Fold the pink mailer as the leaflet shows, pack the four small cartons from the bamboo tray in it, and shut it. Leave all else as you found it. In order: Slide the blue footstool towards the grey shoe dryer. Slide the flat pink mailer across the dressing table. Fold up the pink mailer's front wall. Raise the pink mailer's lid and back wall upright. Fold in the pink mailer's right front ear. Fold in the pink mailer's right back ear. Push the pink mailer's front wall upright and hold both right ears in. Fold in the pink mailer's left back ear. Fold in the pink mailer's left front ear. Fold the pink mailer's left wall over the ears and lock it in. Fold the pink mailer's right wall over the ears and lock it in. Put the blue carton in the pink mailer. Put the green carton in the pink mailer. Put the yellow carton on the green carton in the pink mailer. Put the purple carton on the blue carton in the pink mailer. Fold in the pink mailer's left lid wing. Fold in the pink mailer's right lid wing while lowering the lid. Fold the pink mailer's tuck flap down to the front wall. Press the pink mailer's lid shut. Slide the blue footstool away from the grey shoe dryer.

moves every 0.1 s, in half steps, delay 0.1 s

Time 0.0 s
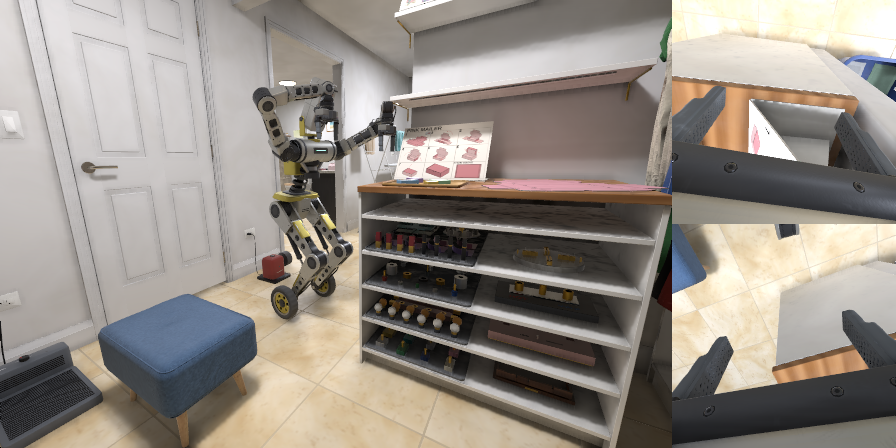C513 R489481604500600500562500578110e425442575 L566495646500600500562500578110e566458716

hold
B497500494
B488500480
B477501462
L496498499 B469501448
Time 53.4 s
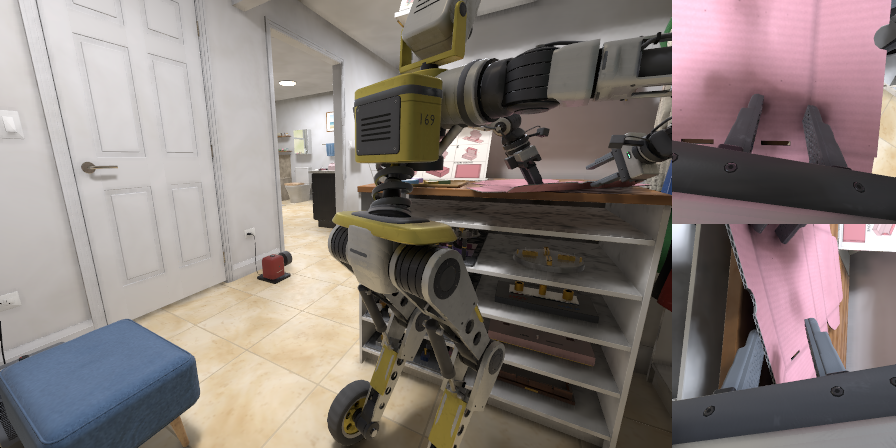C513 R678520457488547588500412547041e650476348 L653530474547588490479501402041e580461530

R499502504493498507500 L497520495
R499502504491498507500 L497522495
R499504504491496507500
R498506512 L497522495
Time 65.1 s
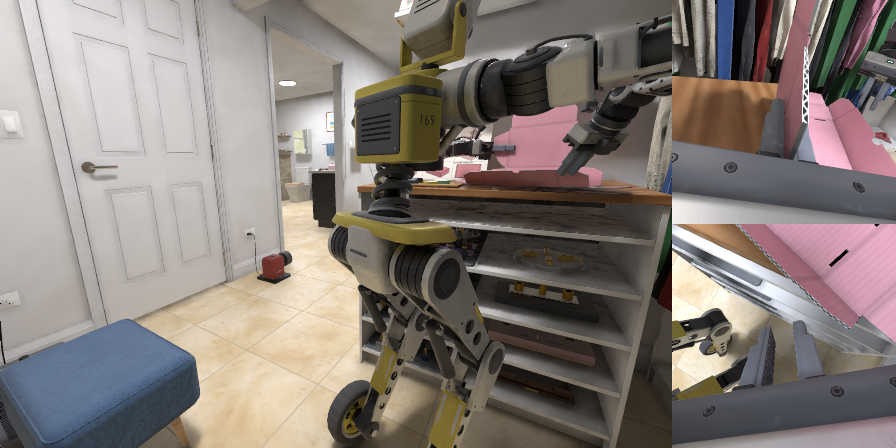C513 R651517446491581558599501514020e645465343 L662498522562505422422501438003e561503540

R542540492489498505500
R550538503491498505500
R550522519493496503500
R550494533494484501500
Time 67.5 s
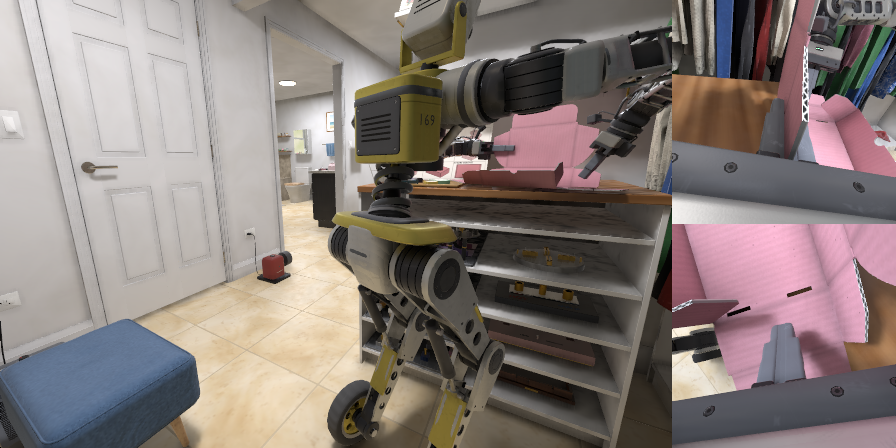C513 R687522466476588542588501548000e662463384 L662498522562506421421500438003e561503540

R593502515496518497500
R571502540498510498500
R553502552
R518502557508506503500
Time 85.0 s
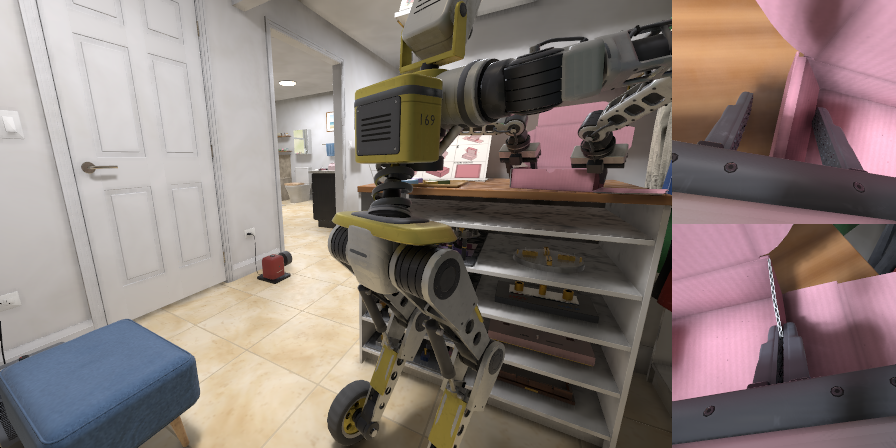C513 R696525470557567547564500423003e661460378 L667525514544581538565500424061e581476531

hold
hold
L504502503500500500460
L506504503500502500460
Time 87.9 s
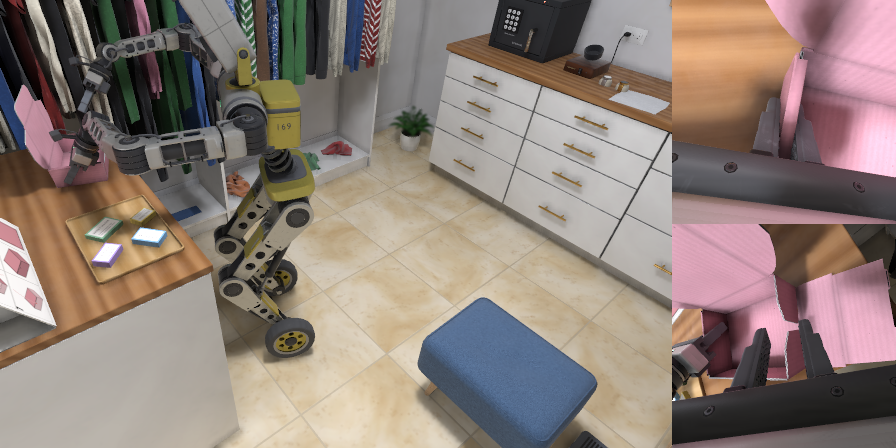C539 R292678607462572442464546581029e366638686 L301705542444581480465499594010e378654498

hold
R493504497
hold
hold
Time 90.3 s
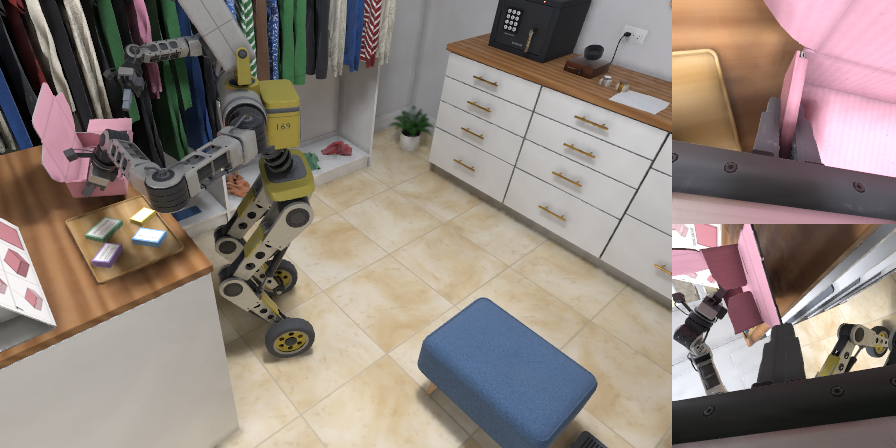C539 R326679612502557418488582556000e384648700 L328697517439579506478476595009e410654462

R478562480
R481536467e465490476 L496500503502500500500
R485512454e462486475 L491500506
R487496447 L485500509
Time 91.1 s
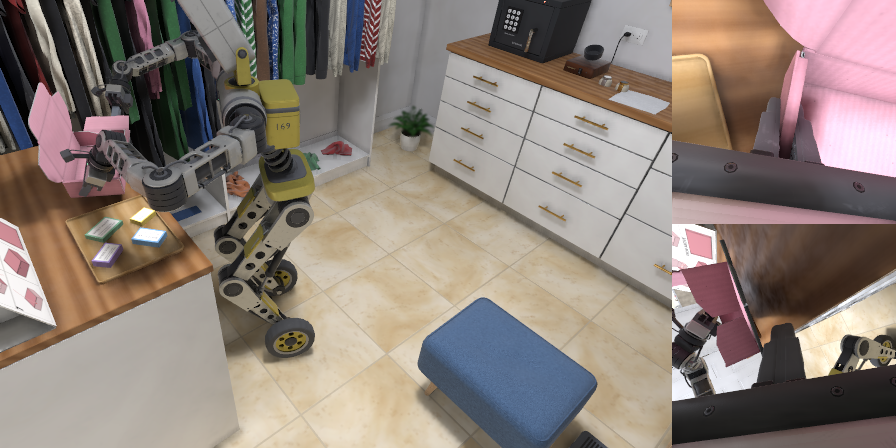C539 R319686599502557418488582556000e371646692 L324698518439579507478475594009e408654462

R480488492500504502500 L471524520487502498500
R482502481 L473528520483502497500
R487508476498502502500 L479524516483500497500
R495508483498502502500 L488514511
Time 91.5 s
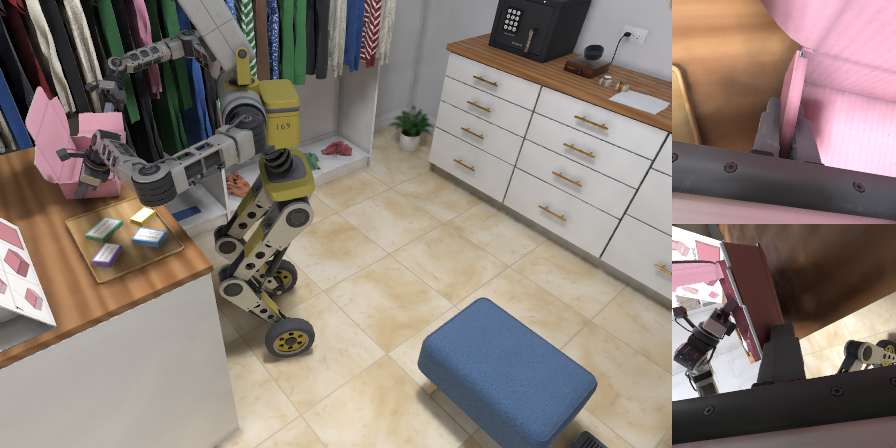C539 R314684596500557418488582556000e369644689 L318703522441580500478484596009e400655468

L497504505496500501500
hold
hold
R500528488500502500540 L495504505491500498500
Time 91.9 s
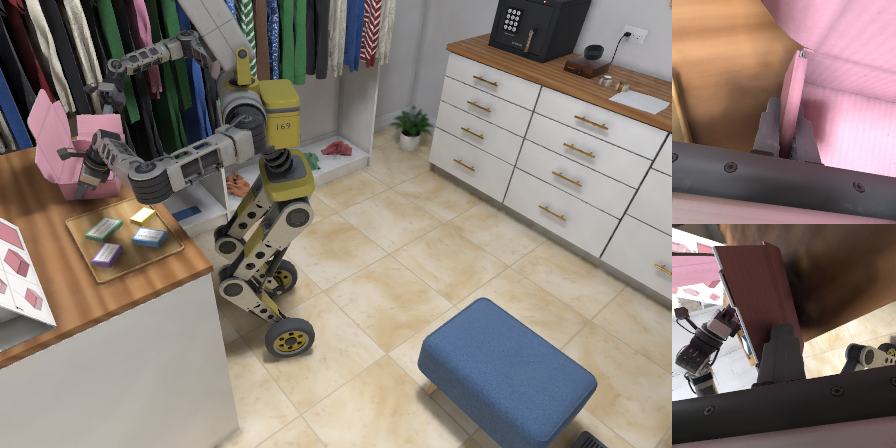C539 R314684595499556417488582556000e368645688 L317704523441580497478487597009e397655471

R501552473500504502540 L491508508483500495500
R506544460498504502540 L491508508483500497500
R510518449501504504531 L495504505488500500500
R516498436511504506500
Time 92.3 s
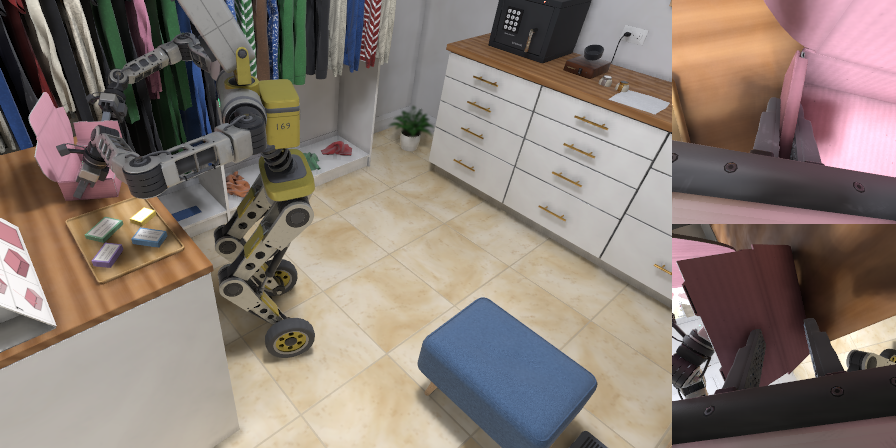C539 R315692587496556417488582556060e364646685 L316704524444582489479499598009e393654475

R515490430522504508500e465436448
R511504443533502510500e464420434
R508522460539502511500e469420427
R503536483547504511500e475434427
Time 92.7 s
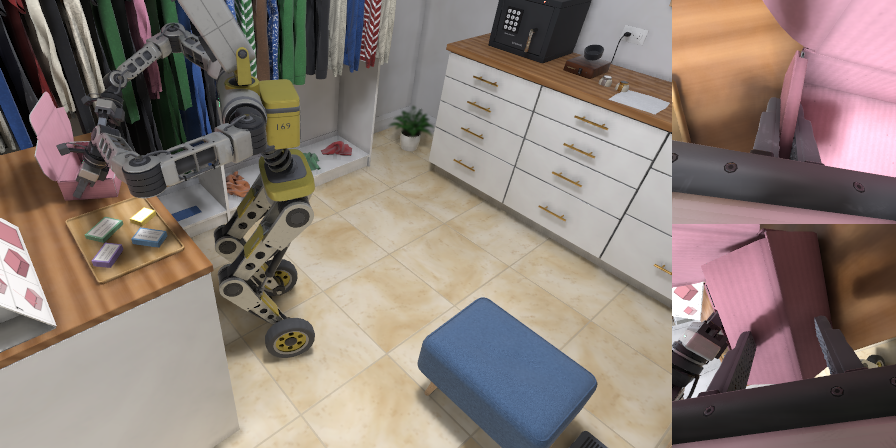C539 R318693575490572431484567572060e357632673 L316704524444582488479500598009e392654475

R493536497554504516500e477452427
R479534508562506526500e476464421
R465528511567508538500e473480416
R453524509560510545500e476486409 L500504500
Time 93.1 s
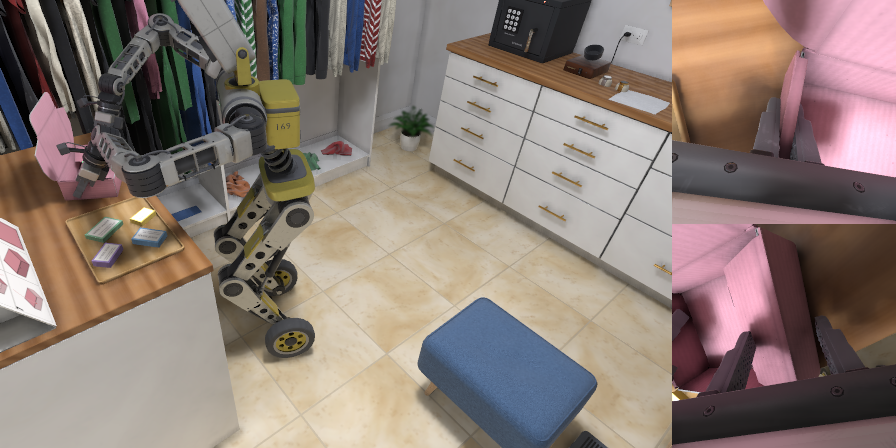C539 R314699575472591468479527594061e352624657 L316704524444582488478499598009e392654475

R444524505550508545500e479496413
R449516500527504542500e483512446
R463512497506502531500
R480508500499502516500
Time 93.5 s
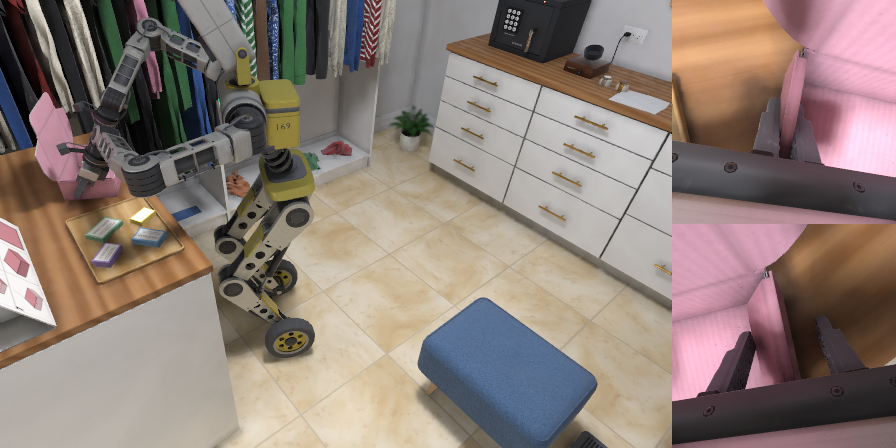C539 R306702575448585489479500598061e349624645 L316705524444582488478499598009e392654475

R492504500499502506500
hold
R498500502
R498502502500500500460
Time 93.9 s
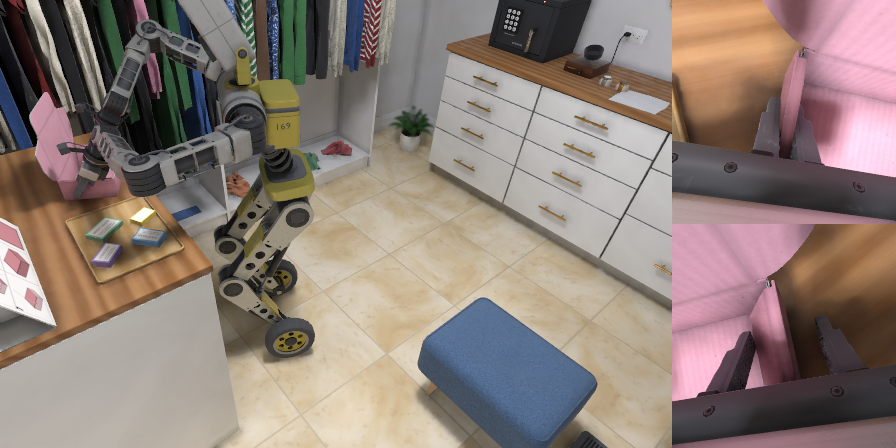C539 R304703575444582488480500598061e348625644 L316704524444582488478499598009e392654475

R496502501500498500460
R496504501500498500460
R493506507502500502471
hold
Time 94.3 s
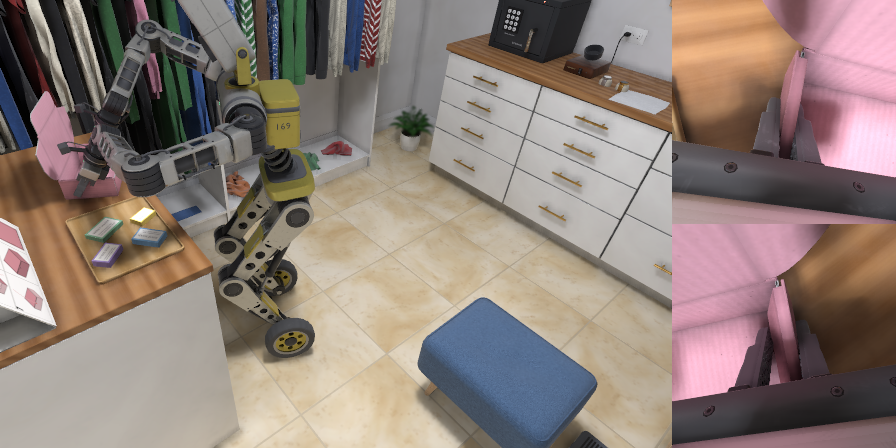C539 R304703574444582486478502598023e348626645 L316704525444582488478499598009e392654476

R495508505
hold
hold
hold
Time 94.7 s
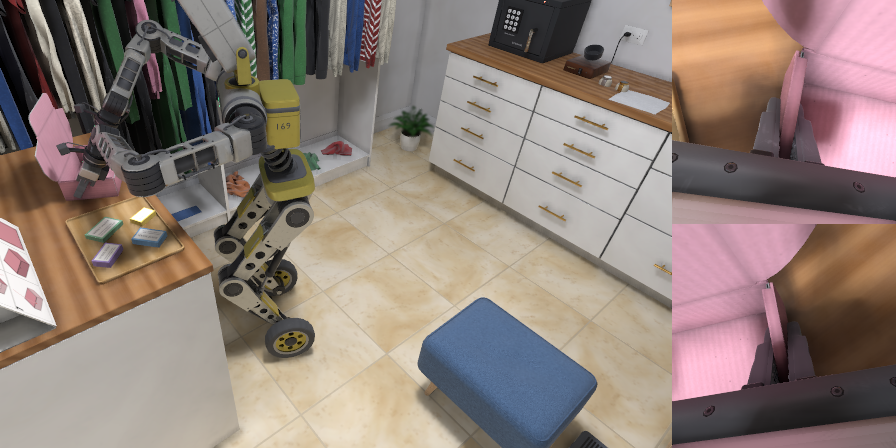C539 R303703575443581486478501598009e348626645 L316705525445582488477499597009e392654476

R500510500500502502497 L500502498499502504531
R500516500501502504500e494518501 L500498498
R500522500499502506500e491530504 L504486497
R500530500499500506508e491532504 L508468498
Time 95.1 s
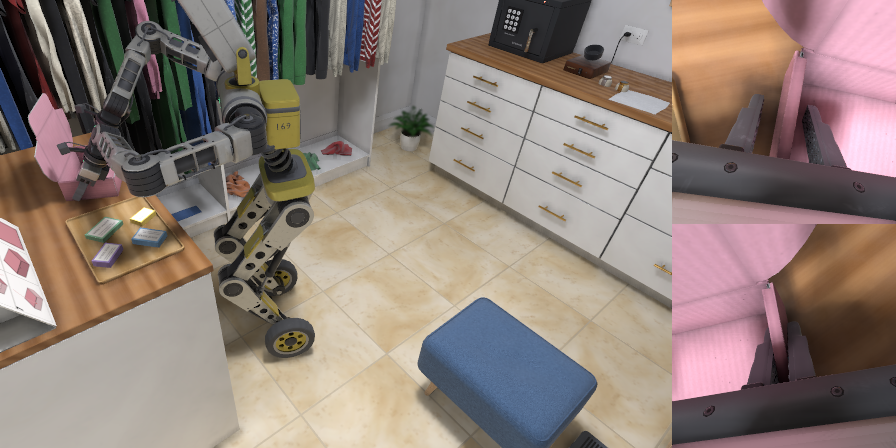C539 R303704575442580487478500598010e348628646 L316704524444582488478500598040e392653475

R500534500499500506500 L512448500
R500538502500500508508 L516438499
R500540502498500511500 L529436490499502496500
R500544502 L547442478500506490500
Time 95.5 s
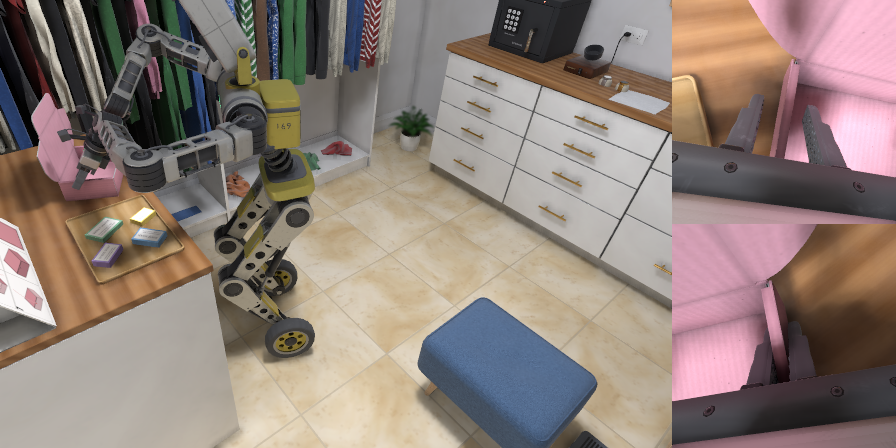C539 R303704575442580486479501598010e347629646 L320693524443581488479500598040e394649474

R500544502500500512500 L569464458500510482500e555472457
R500546502 L586488440501514475500e577482444
R501548504 L596500430500516471500
L598502429500516469500
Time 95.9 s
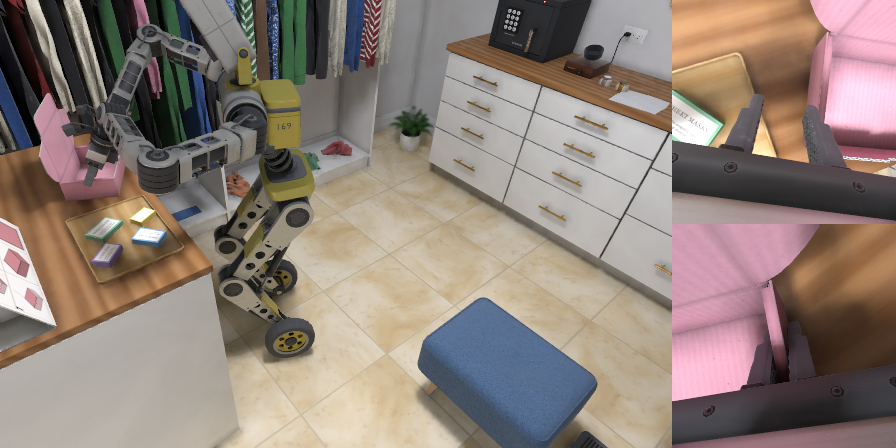C539 R303704575442580486477500597010e347630646 L336686514454588492487502599040e405644465

R501550504 L598502429500516469500
L598502429502518469500
L600500427502518469500
L600500427500516469500
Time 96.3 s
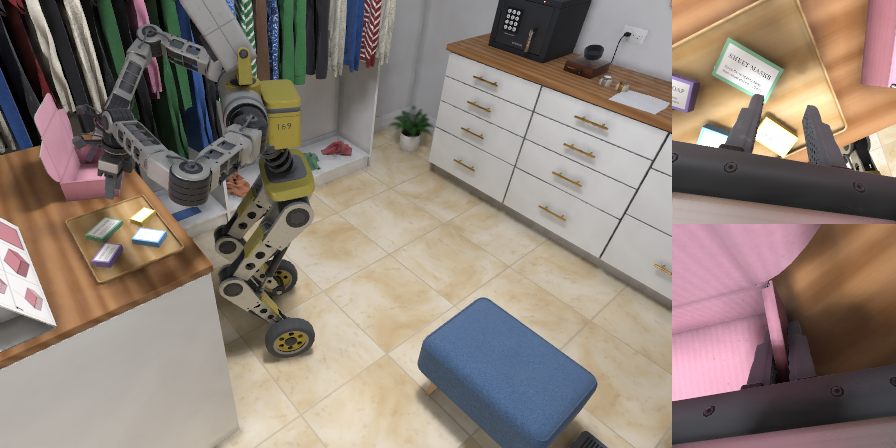C539 R303704575441580486477500597010e347630646 L361685497475597498501503600040e430645454

L598500428500516469500
L596500430500516469500
L582500439501514473500
L564500453500512478500
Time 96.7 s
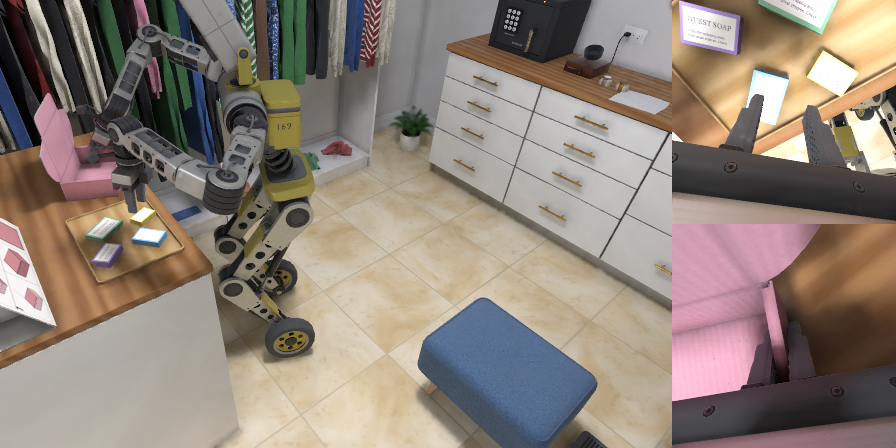C539 R303704575441580486476500597010e347630646 L380685485492600499512502599040e443647452

L533500473
L508502490501502494500
hold
L494502499500500498500
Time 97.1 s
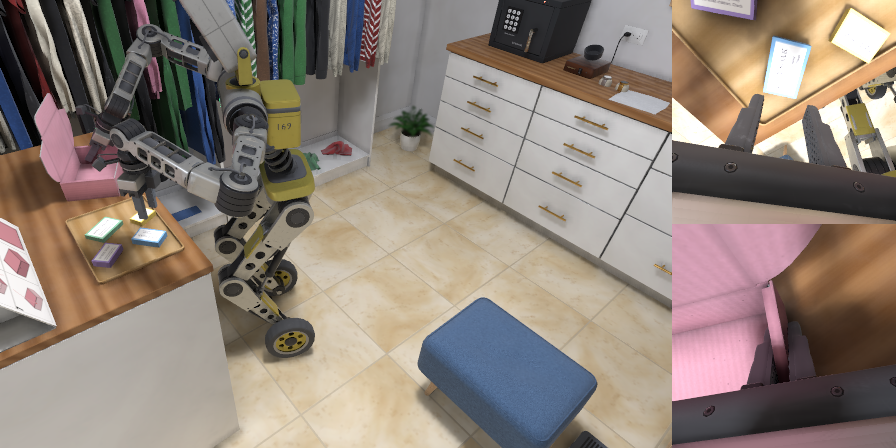C539 R303704575441580486476500597010e347630646 L387685480499600500516500599040e450648452

R501548506498504509520 L494506499500500502534
R499538504 L488532500503500516500
R498526502499502506500 L482560502504500528500
R496514501501500506500 L484570501505500534500
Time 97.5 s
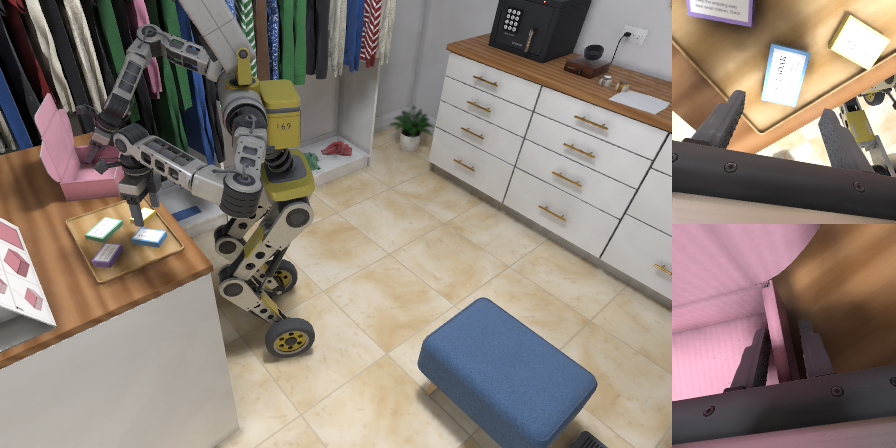C539 R303705575444581486477501597030e347630647 L385691480489599501516501599074e456650452

R496496499500500508500 L486564503504500532500
R498474500 L490552502504500522500
R503452504498500509500 L494542501502500510500
R512430508496498503500e519460525 L500534500501500504500
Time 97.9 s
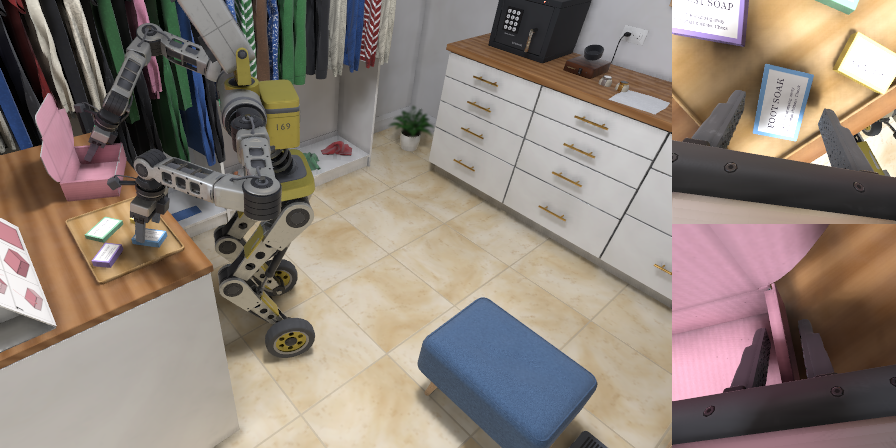C539 R303701575442581486477500597030e348629647 L382702480474596504516500599074e464651454

R515418515493498493500 L500530500
R517422535476494474500 L500518500
R516434558458488455500
R516442570444486446500
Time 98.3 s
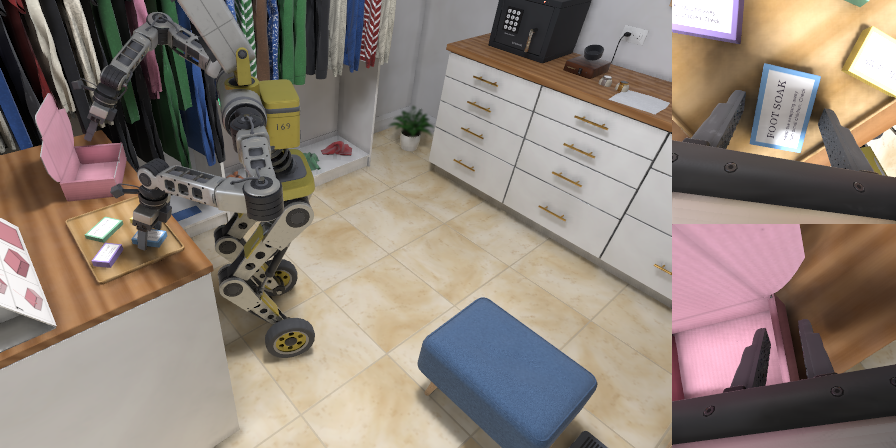C539 R307685581453585474474515595030e353623658 L382707480473596504516500599074e465651454

R514444569442486444500
R510452559449486451500
R507462547460488461500
R505478525477492478500
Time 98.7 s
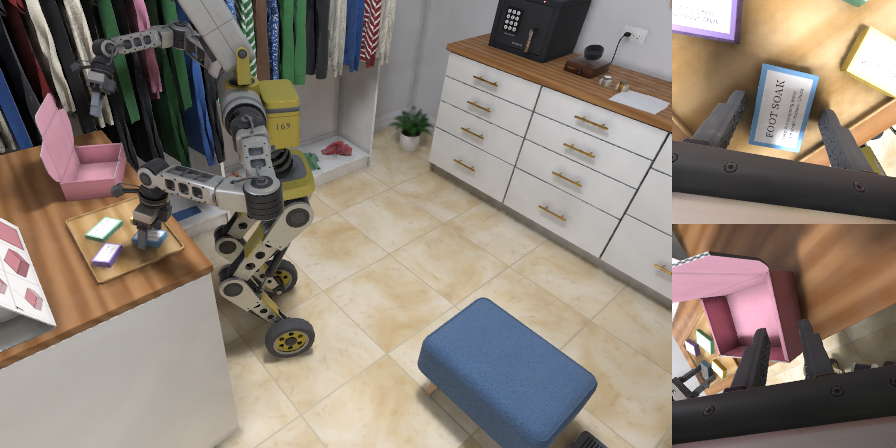C539 R309674595488579439479558579030e363634681 L382707481473596504516501599074e465651454

hold
R500500500498500498500
L500502500
hold
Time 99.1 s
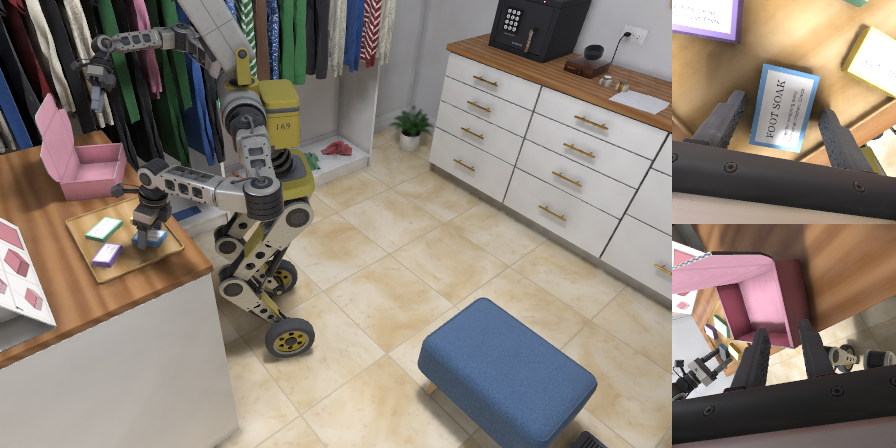C539 R310672597495575434481565574030e364637683 L382707480473596504516501599074e465651454

hold
hold
R502500500
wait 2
R500500500
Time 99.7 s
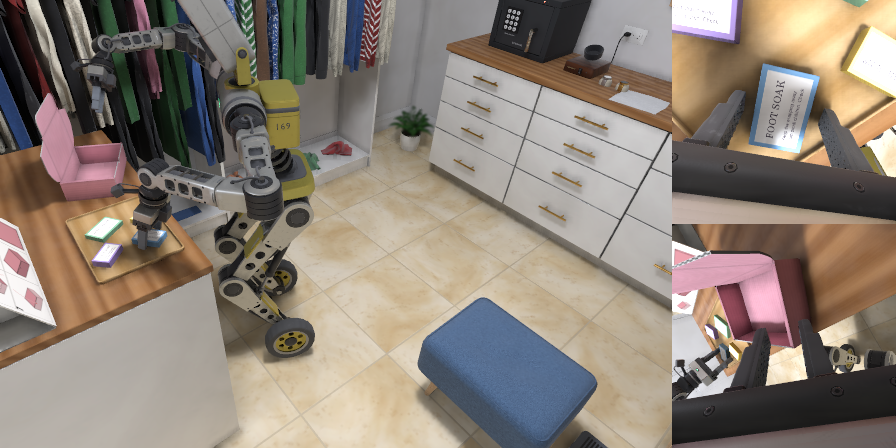C539 R310672597495575434481565574030e364637684 L382707481473596504516501599074e465651454

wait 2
L500500500500500500460
L500500500500500500460
L500500500500500500460
L500500500500500500490
L500500500500500500490
L500500500500500500490
L500482500
